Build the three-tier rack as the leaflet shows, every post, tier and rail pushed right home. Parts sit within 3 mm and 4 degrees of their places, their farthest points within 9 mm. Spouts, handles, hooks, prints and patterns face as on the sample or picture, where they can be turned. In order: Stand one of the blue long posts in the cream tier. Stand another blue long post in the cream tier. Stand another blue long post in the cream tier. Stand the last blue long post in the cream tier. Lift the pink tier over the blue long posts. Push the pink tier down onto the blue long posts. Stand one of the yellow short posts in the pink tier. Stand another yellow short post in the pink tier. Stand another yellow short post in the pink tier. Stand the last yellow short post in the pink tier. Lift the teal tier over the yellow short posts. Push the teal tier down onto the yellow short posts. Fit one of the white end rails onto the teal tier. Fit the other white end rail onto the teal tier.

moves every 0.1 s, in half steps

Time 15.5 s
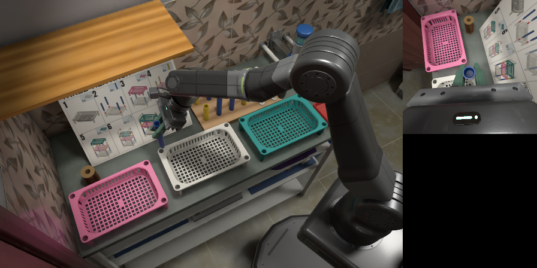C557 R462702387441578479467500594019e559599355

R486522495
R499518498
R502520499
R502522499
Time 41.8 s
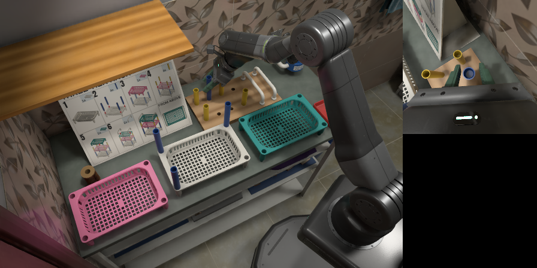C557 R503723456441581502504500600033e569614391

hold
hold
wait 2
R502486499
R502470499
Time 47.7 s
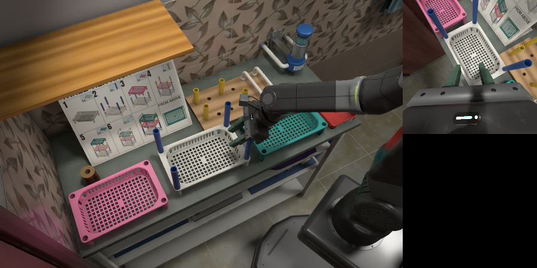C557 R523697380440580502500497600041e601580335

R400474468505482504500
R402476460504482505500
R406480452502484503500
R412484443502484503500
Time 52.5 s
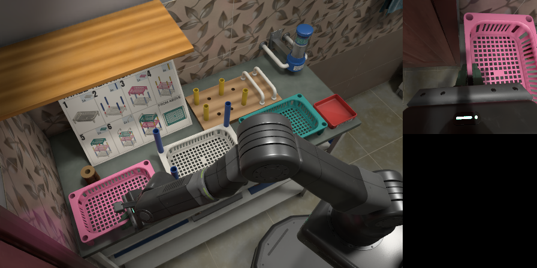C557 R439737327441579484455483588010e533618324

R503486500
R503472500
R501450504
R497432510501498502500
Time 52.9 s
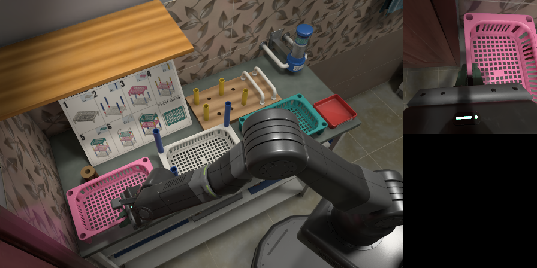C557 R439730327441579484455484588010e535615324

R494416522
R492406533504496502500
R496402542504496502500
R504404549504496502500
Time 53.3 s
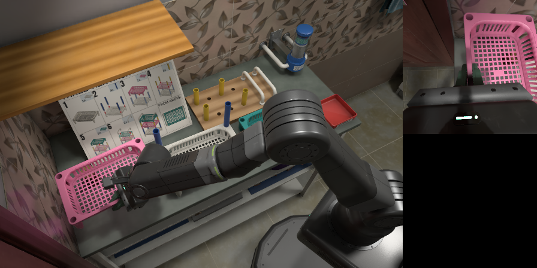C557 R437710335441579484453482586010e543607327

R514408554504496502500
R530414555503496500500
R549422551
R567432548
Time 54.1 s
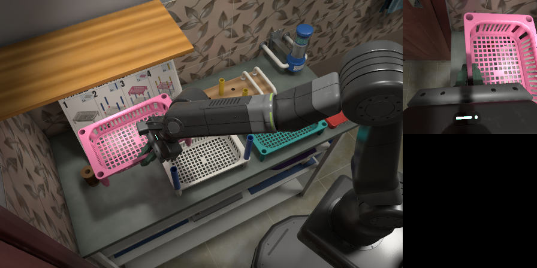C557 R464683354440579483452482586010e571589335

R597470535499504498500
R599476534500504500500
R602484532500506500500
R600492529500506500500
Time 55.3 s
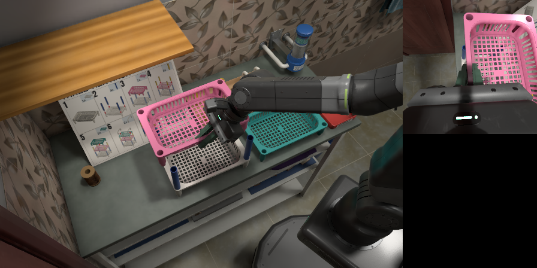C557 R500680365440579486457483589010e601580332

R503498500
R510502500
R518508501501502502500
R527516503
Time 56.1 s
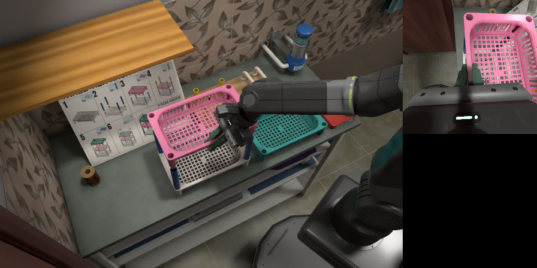C557 R506686365440579487459483589010e602580333

R503514500
R500514500501500502500
R500514500
R503512500
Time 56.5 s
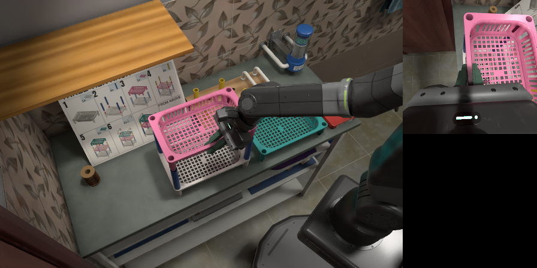C557 R506689365440579487459483590010e600580334

R503508500
R500504500
hold
R502500499
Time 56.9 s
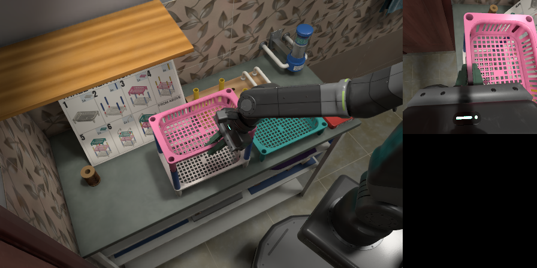C557 R506690365440579487459483590010e599581334

hold
R503500500500500500530
hold
hold
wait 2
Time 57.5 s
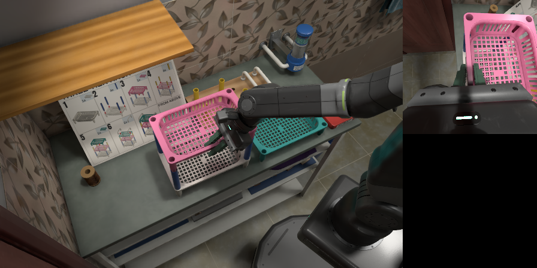C557 R506691365440579487459483590027e599581334

hold
R500498500
R504488499
R509476499
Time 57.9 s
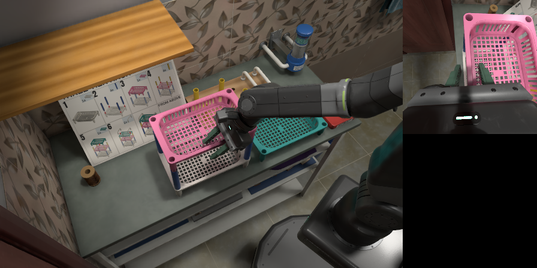C557 R506690366440579487459483590040e599580334

R513460498
R517450500
R512456506499500496500
R503472515499502488500
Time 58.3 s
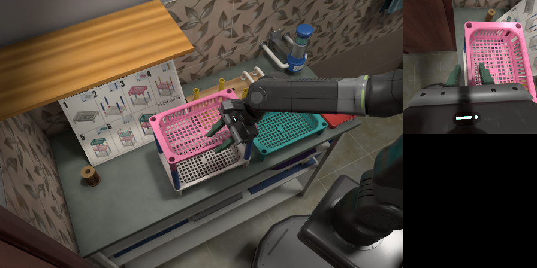C557 R509681366441579487459483590040e607579330

R490488524500502480500
R481498536502502476460
R476504545502502472500
R472506550501502467500
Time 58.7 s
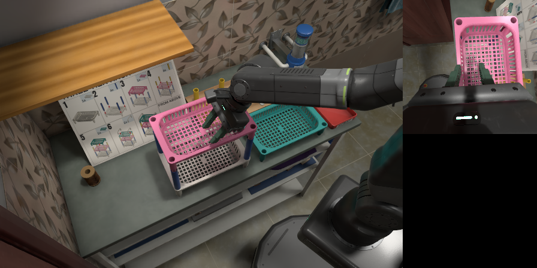C557 R506679373455589489458490590040e599581334

R472504550501504467500
R476506545502504472500
R483522535502502479500
R489538523501500487500
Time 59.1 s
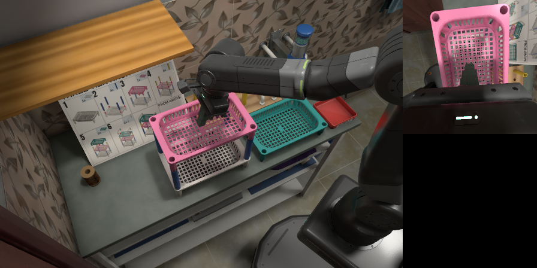C557 R500682383475596490458499591000e584585341

R495548511500500493500
R500550503
R502542499
R503530498
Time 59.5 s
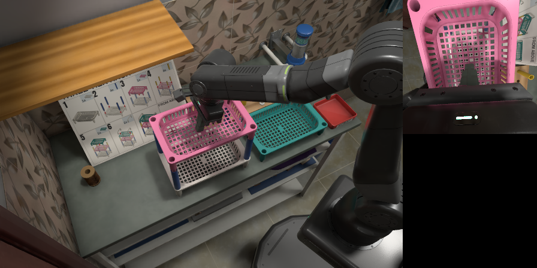C557 R499692384478597490458500591000e577588344

R504524499
R503522500
R502522499
R500520497
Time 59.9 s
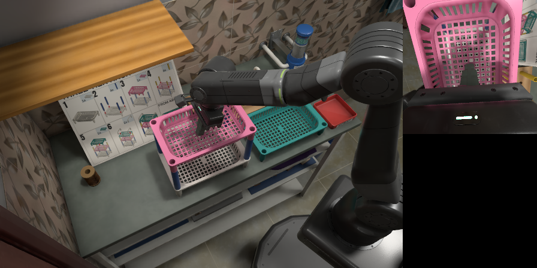C557 R499697384478597490458500591000e575589345

R500520497499500498500
R500526497
hold
hold
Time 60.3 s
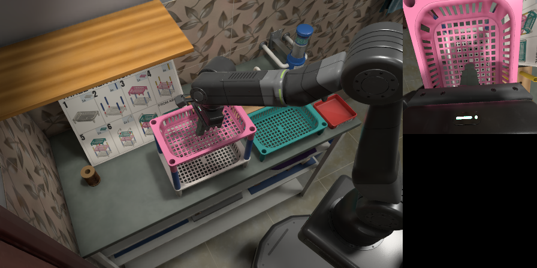C557 R499697384478597490458500591000e575589345

R502516496
R503502498
R503476498
R503448498500500500540
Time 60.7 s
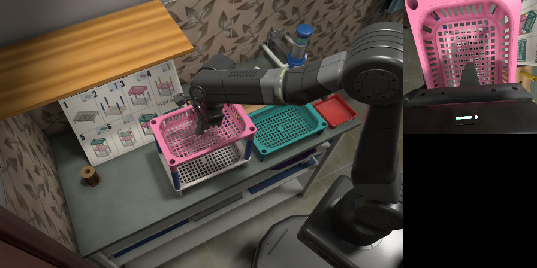C557 R499694384479597489458501591000e576588344

R503434500500500500540
R505438504500502500540
R516448518499508506539
R530460535500514510500
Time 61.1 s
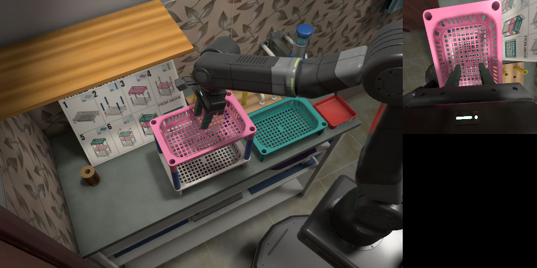C557 R502682387476597490462500593041e582586342

R545470551501520514500
R553478563500526517500
R559484568500528520500
R562490569501528522500
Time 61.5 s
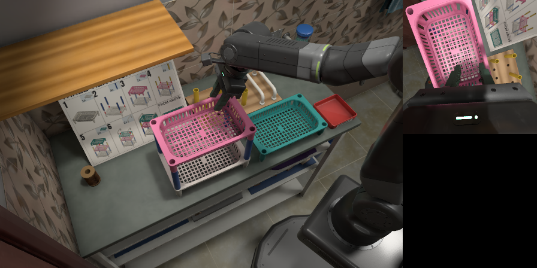C557 R513678401462592496481496598041e592583343

R564494567502530520500
R563498566502530520500
R559508568502528520500
R558516569502528520500
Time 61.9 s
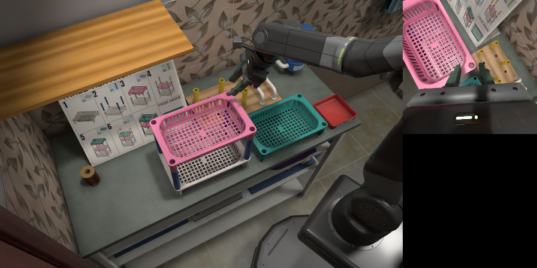C557 R526679416448585507503494600041e600581343

R552528568501530519500
R547536565503530518500
R540550562504530519500
R536560560504530519500
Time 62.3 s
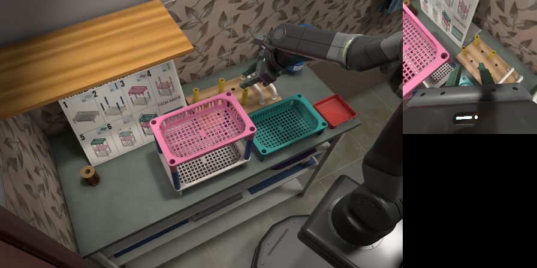C557 R536688430439576521526494596041e600583349

R531570556503530518500
R528576552503528518500
R525578551503528518500
R522576551502530516500
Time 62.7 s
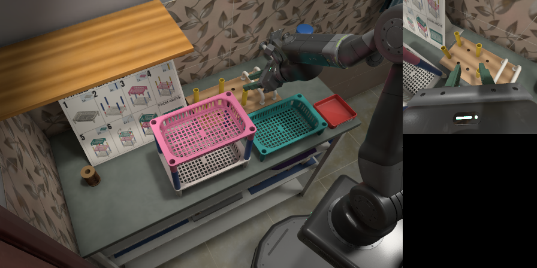C557 R541704442436568536547497588041e597588365

R513568542499524513500
R508558531500518507500
R502542520501510504500
R497526510
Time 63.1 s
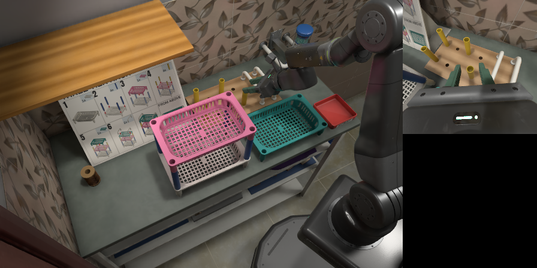C557 R543716448437564543557500582041e595595379

R497512502
hold
hold
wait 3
R498498497
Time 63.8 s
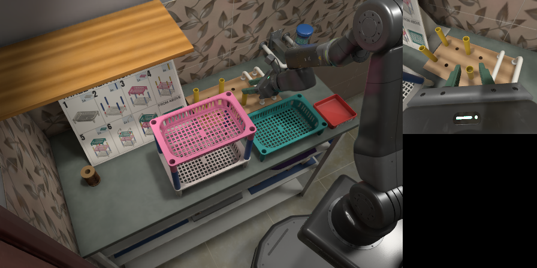C557 R542717449437564543556500583041e595596381

R496498495
hold
hold
hold
R500506500
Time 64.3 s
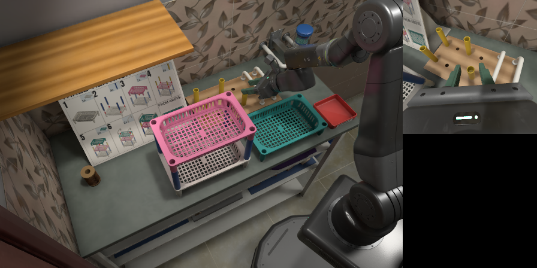C557 R542717448437564543556500583041e595596381

R497516502
R492530506
R487542507
R486548508
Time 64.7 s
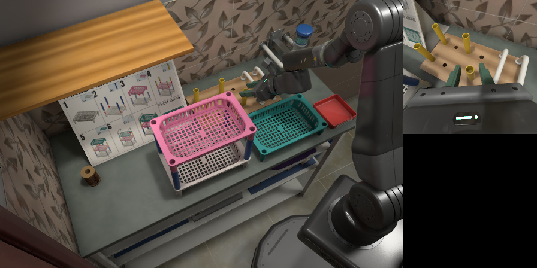C557 R540723450437564543556500583041e593600386

R487546509
R490534507
R494522502
R496510498
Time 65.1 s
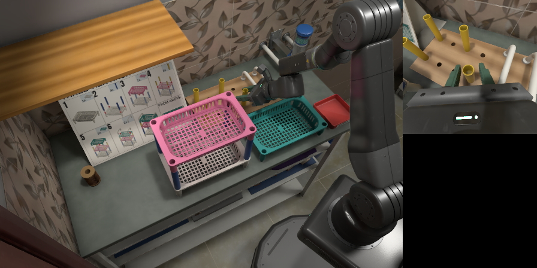C557 R538731452437564543556500583041e590606393

hold
R500498497
R500498497501502502460
hold
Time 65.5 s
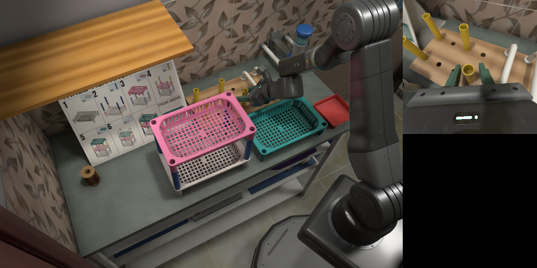C557 R538732452437564544557500582041e590607394

R500500497500500500500
hold
hold
hold
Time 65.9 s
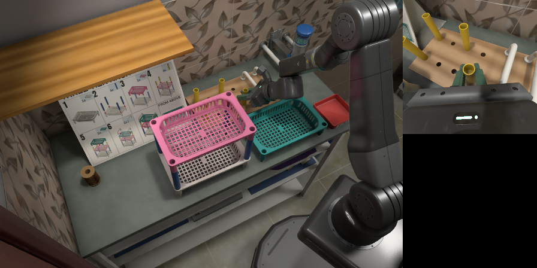C557 R538732452437564544557500582019e590607394

hold
hold
R500486500
R499470498
R496450495
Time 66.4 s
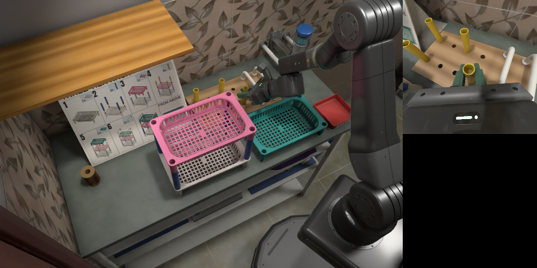C557 R537728452437564543557500582019e591605392

R493434490500498500500
R480420482500496500500
R463412473500492503500
R452410461498492504500
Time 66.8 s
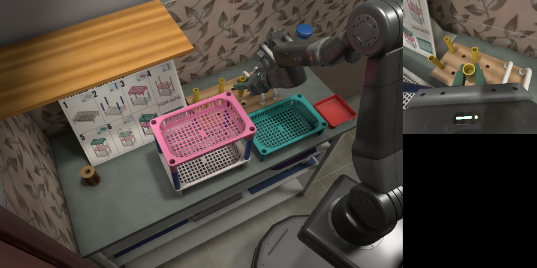C557 R532711447434563540553502585019e591595378

R448412456498492504500
R443414452499492506500
R442418451499492506500
R439422450499490506500
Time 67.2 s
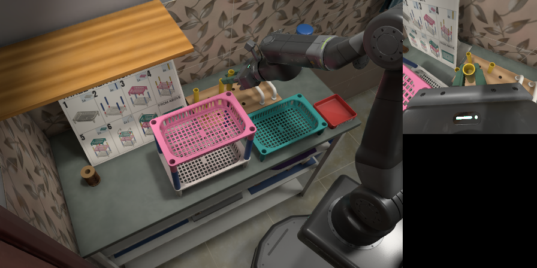C557 R519693437430561536548504588019e592588362

R438424449499490508500
R435424448499490508500
R436426445499490506500
R435430441500488503500
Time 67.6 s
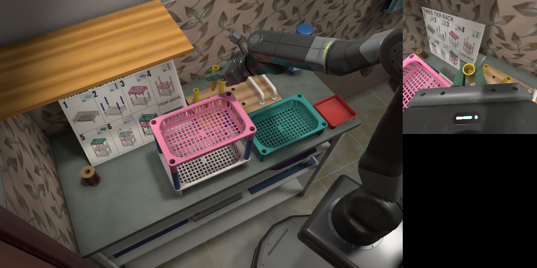C557 R507679428425559530542507591019e593584351

R436434435501486504500
R442446426501486504500
R448458419499488506500
R455472421499490506500
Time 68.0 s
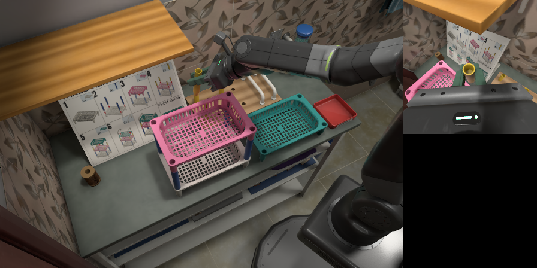C557 R493667410420556522532508594019e595582342

R463484433501492504500
R473492453
R482496469501496502500
R491498484
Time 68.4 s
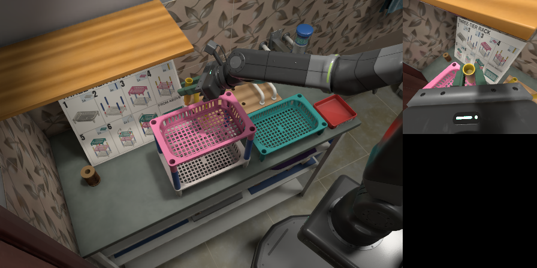C557 R487665401419555520528508596019e595582339

R499498496498498501500
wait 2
R502500499
hold
R496500495
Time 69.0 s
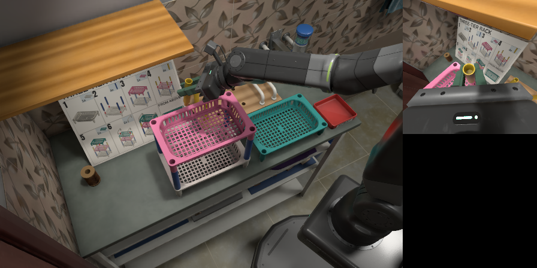C557 R487665401418554519528508596019e595582339

R489502491502498499500
R477504482
R464508471502496499500
R453512465500492497500
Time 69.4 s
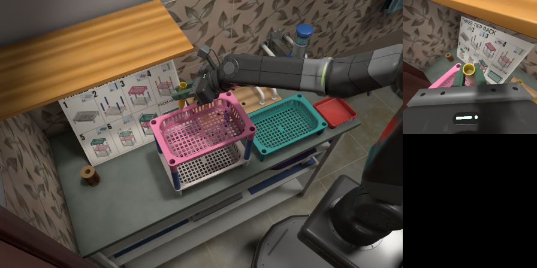C557 R482666397418555518526507596019e592582339

R443514462502488496500
R436508467504486492500
R434502474505482489500
R438498483506482488500
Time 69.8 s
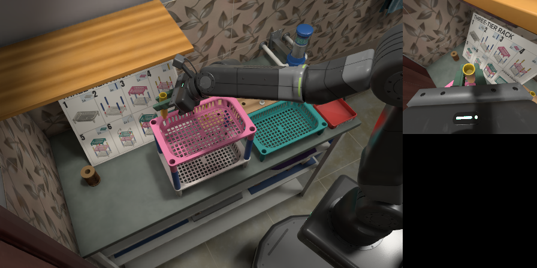C557 R468669390420560511516504599019e583585340

R450504489507484490500
R468510494504488492500
R486514498
R497516500
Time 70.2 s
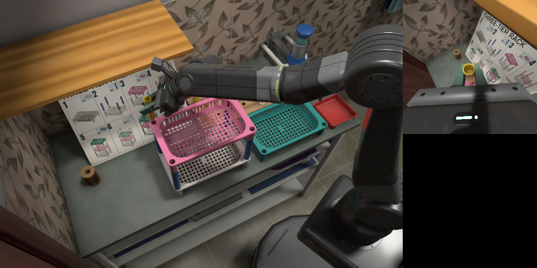C557 R460671389424564506508500600019e575588342

R502518499
R503520500
R503522500
R502522499
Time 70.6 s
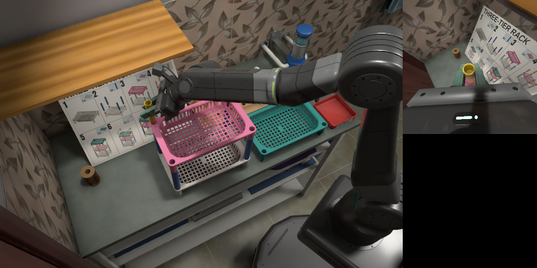C557 R460675389423564506508500600019e573589343

R502528499499500498500
R499536498
R497542500
R499540498
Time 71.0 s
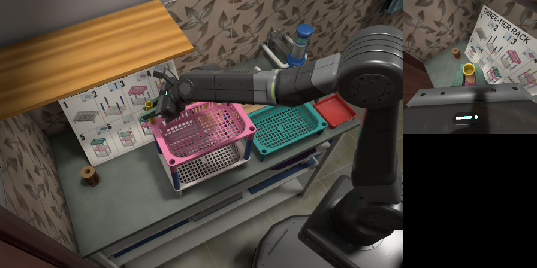C557 R460677389423563506508500600019e572590344

R499534498
R499528498499500496500
hold
hold
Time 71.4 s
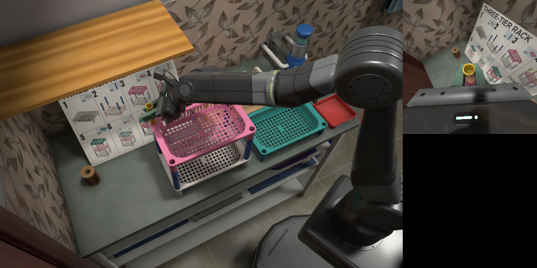C557 R460678389423564507508500600019e572590344

hold
R497528500
R497532500
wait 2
R499518498499500498517
R502506499499500498522
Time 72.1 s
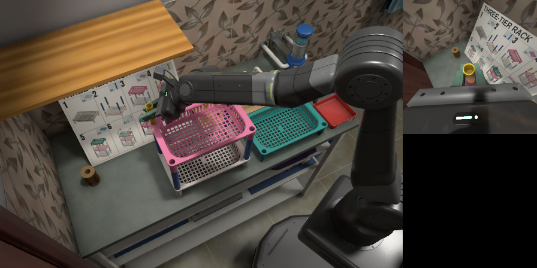C557 R460678389423564507508500600019e572590344

R502502499
hold
hold
R503496498
